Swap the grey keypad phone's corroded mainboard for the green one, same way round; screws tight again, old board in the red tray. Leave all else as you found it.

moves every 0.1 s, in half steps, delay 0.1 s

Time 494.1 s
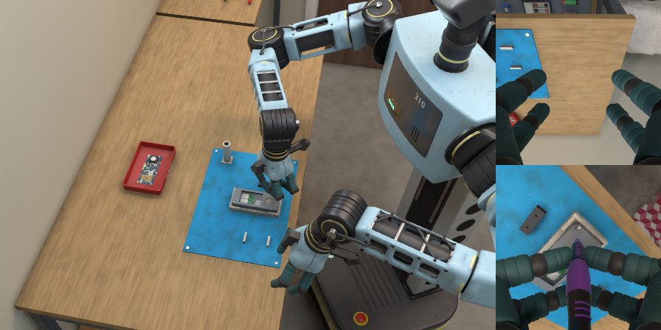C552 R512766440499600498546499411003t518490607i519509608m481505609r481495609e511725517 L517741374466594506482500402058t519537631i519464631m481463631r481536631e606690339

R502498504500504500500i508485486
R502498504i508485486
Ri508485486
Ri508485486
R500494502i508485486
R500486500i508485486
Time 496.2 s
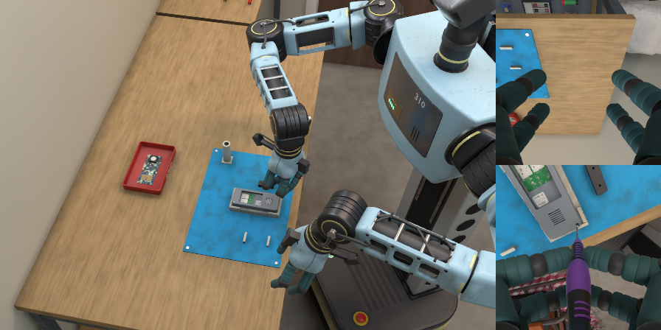C552 R520763441502600501541498591003t518490607i519509608m481505609r481495609e509717516 L517741374466594506482500402058t519537631i519464631m481463631r481536631e606690339

R500498526500346498500i508484486
R496498526500346498500i508484486
R492500525500346500500i508484486
R486500521498346500500i508484486
R483498518498346500500i508484486
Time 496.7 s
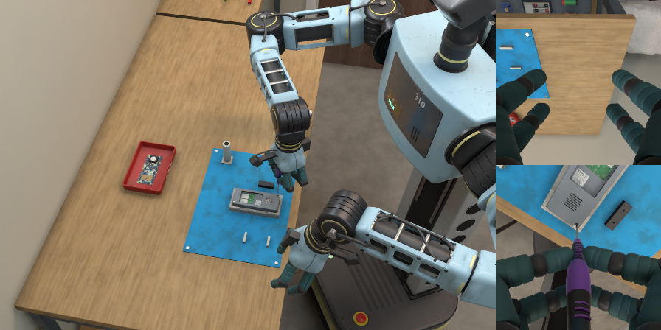C552 R519763445500600502440498580003t518490607i519509608m481505609r481495609e508715520 L517741374466594506482500402058t519537631i519464631m481463631r481536631e606690339

R479498512500346500500i508484486
R479498508500346500500i508484486
R476500502500346500500t500510493i508484485
R478500498500346500500i508484485
R479500494500346500500i508484486
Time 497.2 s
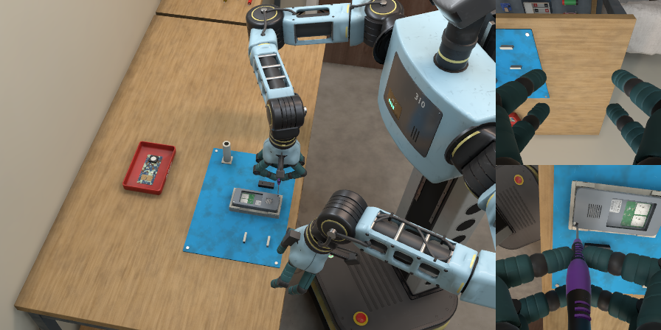C552 R515763447498600501401499485003t518490607i519509608m481505609r481495609e508713522 L517741374466594506482500402058t519537631i519464631m481463631r481536631e606690339

R481498490500346500500i508484486
R485498485500346500500i508484485
R488498483500348500500i508484485
R493500487500384500500i508484485
R497500492500430500500i508484485
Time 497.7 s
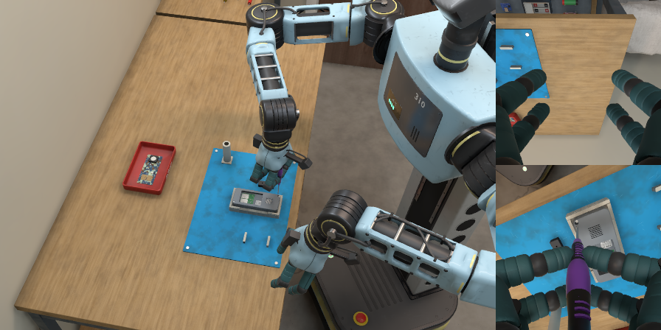C552 R511763444498600500465499406003t518490607i519509608m481505609r481495609e508711521 L517741374466594506482500402058t519537631i519464631m481463631r481536631e606690339

Ri508484485
R502498500i508484485
Ri508484485
Ri508484485
R502496502498506500500i508484485
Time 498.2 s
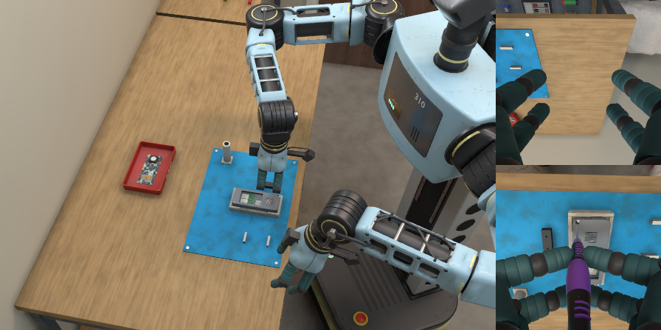C552 R511763443498600499485499401003t518490607i519509608m481505609r481495609e508711520 L517741374466594506482500402058t519537631i519464631m481463631r481536631e606690339

R502492502498522500500i508484485
R504488502498546500500i508484485
R506490501500576500500i508484485
R508492501500602500500i508484485
R510496499500620500500i508484485
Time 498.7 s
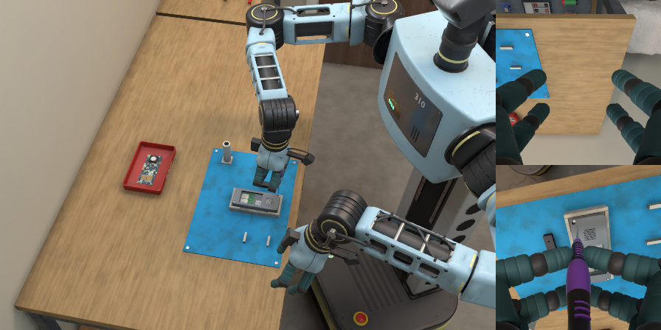C552 R512762443498600499451498413003t518490607i519509608m481505609r481495609e508711520 L517741374466594506482500402058t519537631i519464631m481463631r481536631e606690339

R510498499500628500500i508484485
R512498499500632500500i508484485
R510498499500628500500i508484485
R510498499500616500500i508484485
R508498499500598500500i508484485
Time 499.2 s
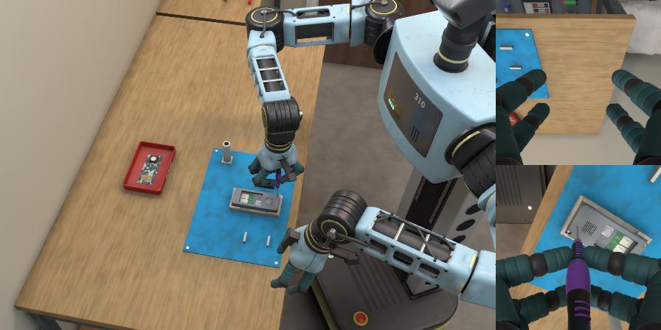C552 R513761442498600501402499482003t518490607i519509608m481505609r481495609e508712518 L517741374466594506482500402058t519537631i519464631m481463631r481536631e606690339

R508498499500574500500i508484485
R506498499500550500500i508484485
R504500502i508484485
Ri508484485
Ri508484485
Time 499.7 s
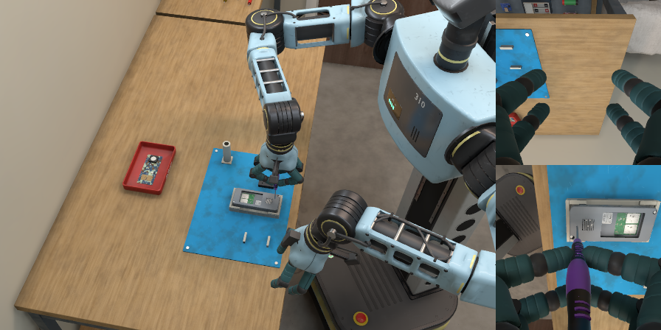C552 R514761442499600502401499517003t518490607i519509608m481505609r481495609e508713517 L517741374466594506482500402058t519537631i519464631m481463631r481536631e606690339

Ri508484485
Ri508484485
R500498502i508484485
R487500493i508484485
R470500481500502500500i508484485
R451504468i508484485
R438508459i508484485
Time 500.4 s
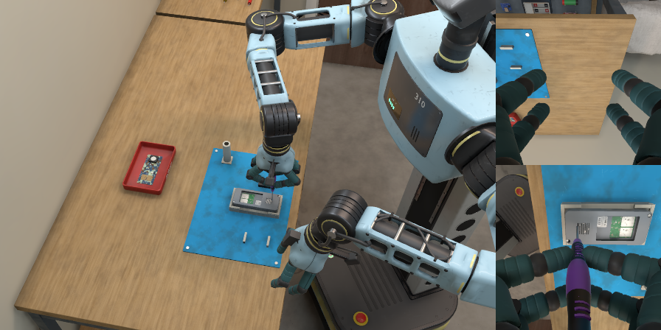C552 R510761439500600502402499518003t518490607i519509608m481505609r481495609e508713515 L517741374466594506482500402058t519537631i519464631m481463631r481536631e606690339

R438510459i508484485
R447512467i508484485
R466508479i508484485
Ri508484485
R494502499i508484485
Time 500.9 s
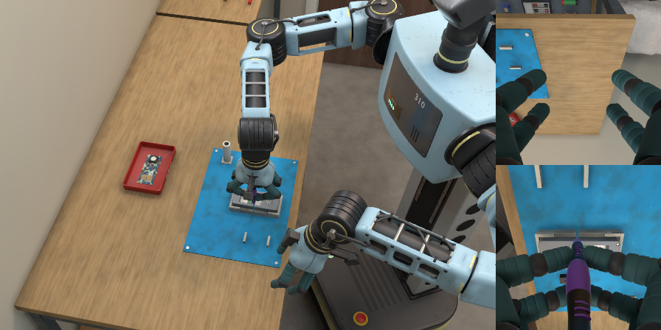C552 R501764433500600502402499518003t518490607i519509608m481505609r481495609e509713508 L517741374466594506482500402058t519537631i519464631m481463631r481536631e606690339

Ri508484485
R500500502498500502500i508484485
Ri508484485
Ri508484485
Ri508484485
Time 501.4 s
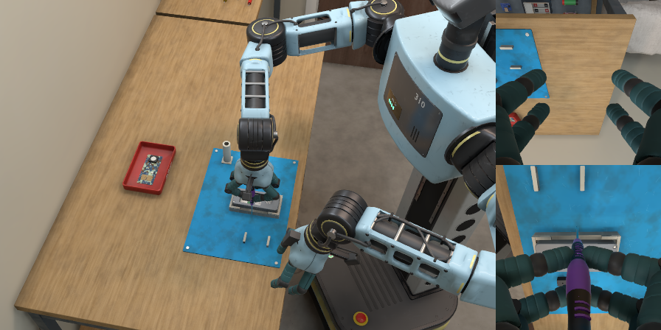C552 R501764433499600502402498518003t518490607i519509608m481505609r481495609e509713508 L517741374466594506482500402058t519537631i519464631m481463631r481536631e606690339

R500498502500494500500i508484485
R496496502500482500500i508484485
R492496503500470500500i508484485
R490496505500464500500i508484485
R490496505500468500500i508484485
Ri508484485
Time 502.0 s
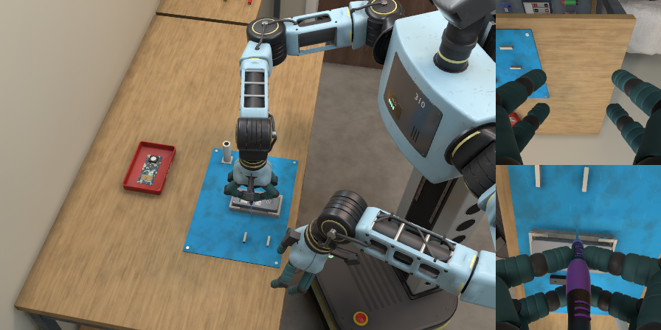C552 R499763433499600502400499503003t518490607i519509608m481505609r481495609e509712508 L517741374466594506482500402058t519537631i519464631m481463631r481536631e606690339

R498498502500490500500i508484485
Ri508484485
Ri508484485
Ri508484485
Ri508484485
R505498508500484500500i508484485
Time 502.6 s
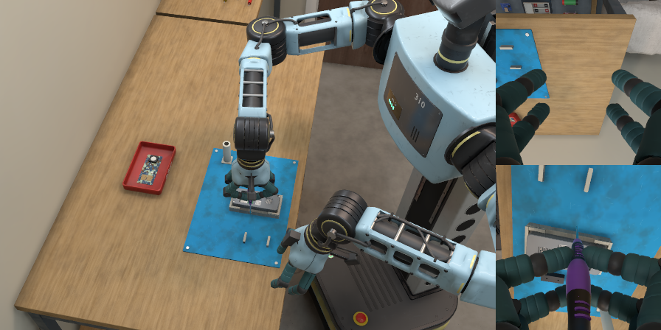C552 R499763433499600502400499496003t518490607i519509608m481505609r481495609e509712508 L517741374466594506482500402058t519537631i519464631m481463631r481536631e606690339

R511496511500462500500i508484485
R518494519500432500500i508484485
R524492524500404500500i508484485
R533494531500382500500i508484485
R539494535500366500500i508484485
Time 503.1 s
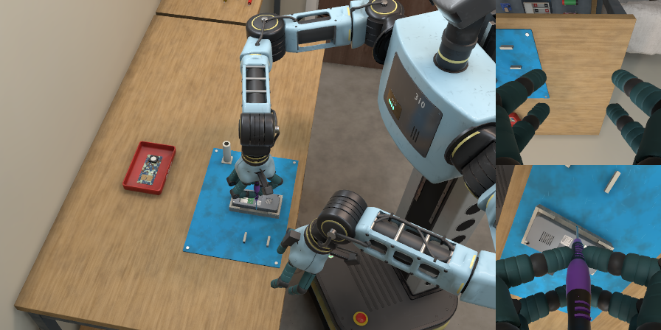C552 R502762436498600501413498451003t518490607i519509608m481505609r481495609e508711512 L517741374466594506482500402058t519537631i519464631m481463631r481536631e606690339

R543498534500366500500i508485485
R545500534500376498500i508485485
R541504529500400498500i508484485
R534504523502424498500i508484485
R523502514502452498500i508484485
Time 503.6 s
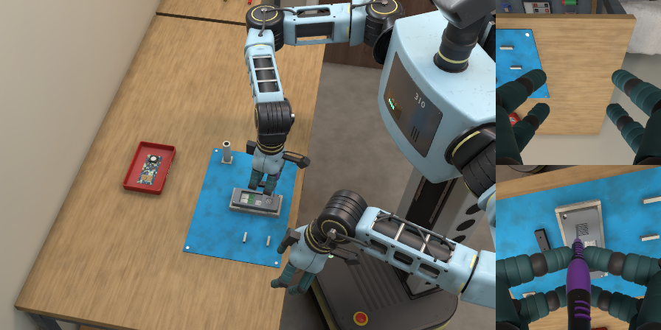C552 R510763442498600498475498403003t518490607i519509608m481505609r481495609e508711519 L517741374466594506482500402058t519537631i519464631m481463631r481536631e606690339

Ri508484485
Ri508484485
R502500502500498500500i508484485
Ri508484485
Ri508484485
R502500502i508484485
R504504502i508484485
R504506502i508484485
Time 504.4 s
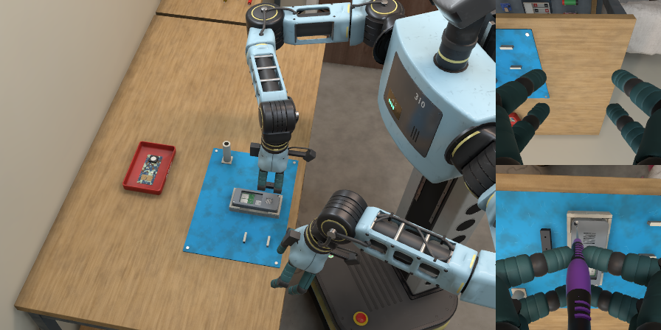C552 R511763443498600499486499401003t518490607i519509608m481505609r481495609e508711520 L517741374466594506482500402058t519537631i519464631m481463631r481536631e606690339

R504508504i508484485
R502508504i508484485
Ri508485485
R500506502i508485485
Ri508484485
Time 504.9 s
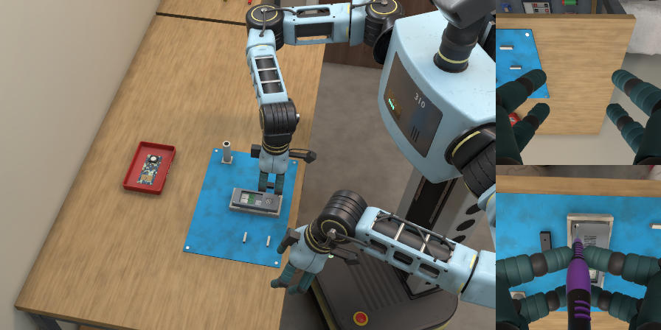C552 R512764443498600499485499401003t518490607i519509608m481505609r481495609e508712520 L517741374466594506482500402058t519537631i519464631m481463631r481536631e606690339

R502504502i508484485
R502502502i508484485
R502502502i508485485
Ri508485485
Ri508484485
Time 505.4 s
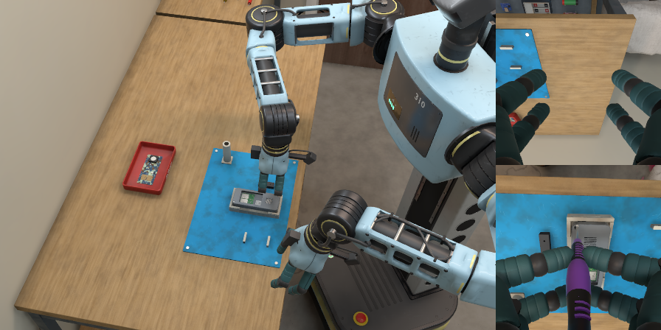C552 R512765443498600499485499401003t518490607i519509608m481505609r481495609e508712520 L517741374466594506482500402058t519537631i519464631m481463631r481536631e606690339

Ri508484485
Ri508485485
Rt499510492i508485485
Ri508485485
Ri508484485
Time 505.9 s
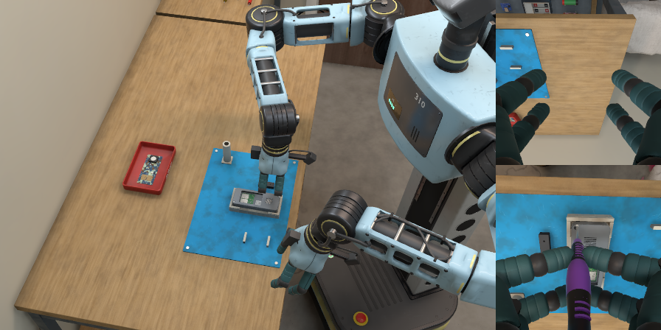C552 R512765443498600499485499401003t518490607i519509608m481505609r481495609e508712520 L517741374466594506482500402058t519537631i519464631m481463631r481536631e606690339

Ri508485486
Ri508485486
Ri508485486
Ri508484486
Ri508484486
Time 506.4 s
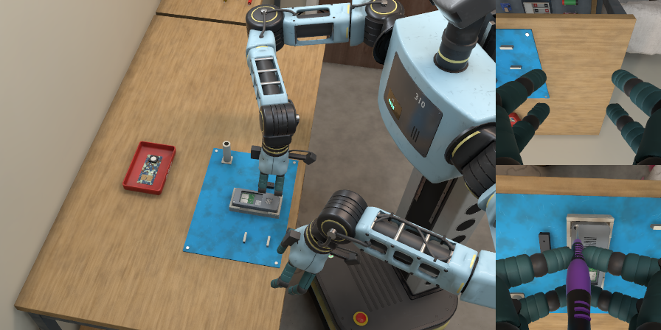C552 R512765443498600499485499401003t518490607i519509608m481505609r481495609e508712520 L517741374466594506482500402058t519537631i519464631m481463631r481536631e606690339

Ri508485486
Ri508485486
Ri508485486
Ri508484486
Ri508484486
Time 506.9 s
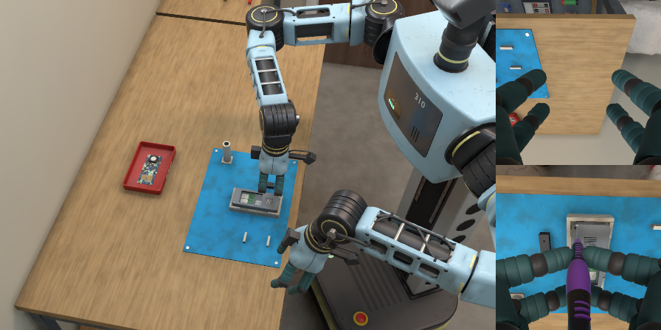C552 R512765443498600499485499401003t518490607i519509608m481505609r481495609e508712520 L517741374466594506482500402058t519537631i519464631m481463631r481536631e606690339

Ri508485486
Ri508485486
Ri508485486
Ri508484486
Ri508484486
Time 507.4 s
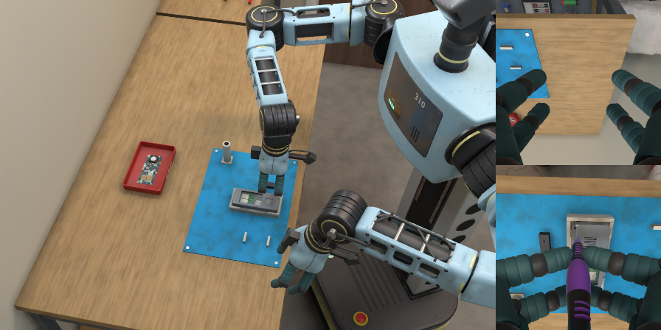C552 R512765443498600499485499401003t518490607i519509608m481505609r481495609e508712520 L517741374466594506482500402058t519537631i519464631m481463631r481536631e606690339

Ri508485486
Ri508485486
Ri508484486
R502502502i508484486
Ri508485486
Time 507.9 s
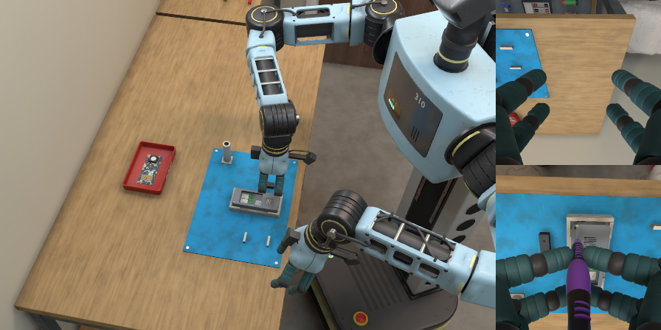C552 R512765443498600499485499401003t518490607i519509608m481505609r481495609e508712520 L517741374466594506482500402058t519537631i519464631m481463631r481536631e606690339

Ri508485486
Ri508485486
Ri508484486
Ri508484486
Ri508485486
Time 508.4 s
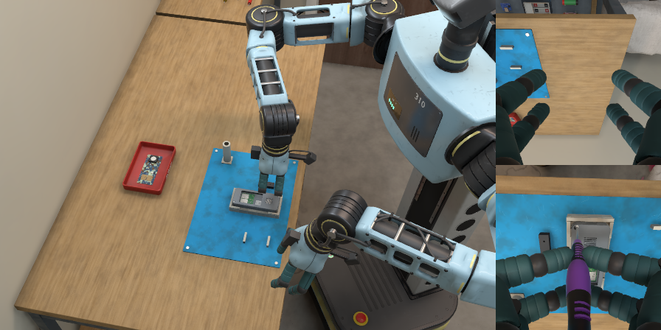C552 R512765443498600499485499401003t518490607i519509608m481505609r481495609e508712520 L517741374466594506482500402058t519537631i519464631m481463631r481536631e606690339

Ri508485486
Ri508485486
Ri508484486
Ri508484486
Ri508485486
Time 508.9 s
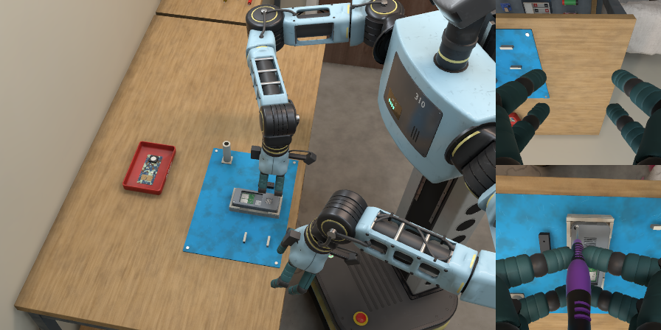C552 R512765443498600499485499401003t518490607i519509608m481505609r481495609e508712520 L517741374466594506482500402058t519537631i519464631m481463631r481536631e606690339

Ri508485486
Ri508485486
Ri508484486
Ri508484486
R502500502i508485486
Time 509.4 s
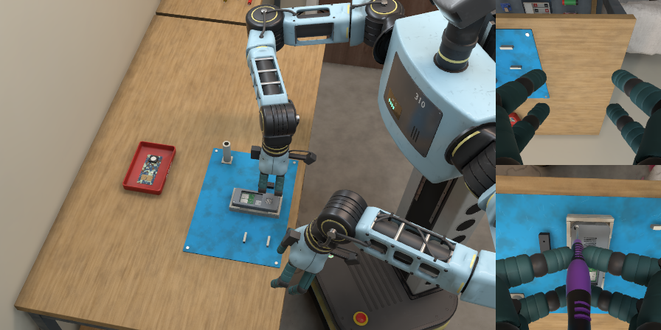C552 R512765443498600499485499401003t518490607i519509608m481505609r481495609e508712520 L517741374466594506482500402058t519537631i519464631m481463631r481536631e606690339

R502498504i508485486
R502496502i508484486
R500496502i508484486
R500494502i508484485
Ri508484485
